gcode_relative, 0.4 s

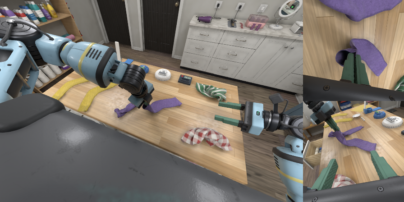R 464 -142 1016, 17 92 -34, 98 -18 -2, 68. L 434 173 951, 30 -7 -95, 91 -28 30, 2. Base. Head 22 52. Camera 140 28 1383, 57 23 -79, 37 -93 0

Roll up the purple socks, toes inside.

T2 G91 G1 X42.4 Y-16.2 Z52.9 A6.0 B5.4 C-7.8 S1.0
